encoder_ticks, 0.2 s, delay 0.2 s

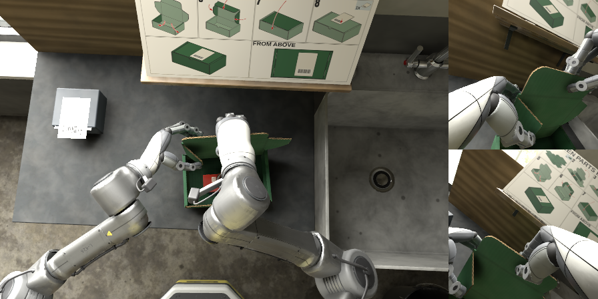R joints 51 28 -38 113 16 -94 54, 703 -92 249, 26 2 -97, 96 6 26, 2, tips 16 38 134, 24 54 136, 6 57 134, -11 58 131. L joints 37 28 -42 105 30 -48 87, 695 -20 153, 6 -82 -57, -100 -7 0, 60, tips 12 -8 134, 25 -85 136, 6 -85 135, -11 -85 132. Torso joints 721. Base. Camera 500 -84 1079, 20 0 -98, 1 -100 1
2624,2366,1613,3331,2236,976,2660,2,16,38,134,24,54,136,6,57,134,-11,58,131,2473,2363,1575,3239,2384,1502,3034,60,12,-8,134,25,-85,136,6,-85,135,-11,-85,132,721,0,0,2048

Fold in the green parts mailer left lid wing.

2616,2380,1624,3339,2244,981,2652,32,14,24,134,25,78,134,6,73,135,-11,74,131,2454,2418,1587,3295,2402,1478,3028,54,12,-10,134,25,-79,136,7,-81,135,-11,-79,132,722,0,0,2048
